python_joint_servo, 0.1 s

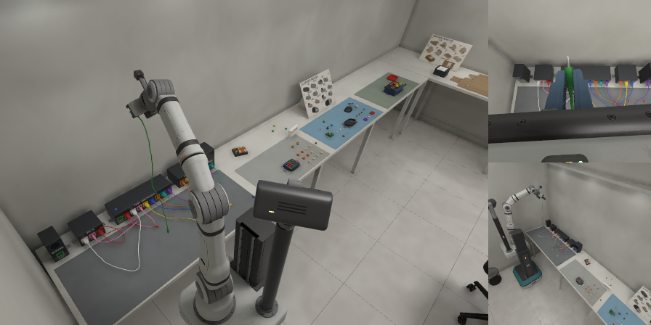R joints 105 -1 68 16 68 -20, -18 -507 786, 6 -74 -67, -100 -9 0, 9. Torso joints 584. Base. Camera 422 421 1419, -56 -50 -66, -70 71 6
arm.servo_j([1.833, -0.023, 1.185, 0.276, 1.181, -0.347])
arm.gripper.move(0.009)
torso.move(0.584)
base.move(0.000, 0.000, 0.000)

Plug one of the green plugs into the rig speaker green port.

arm.gripper.move(0.000)
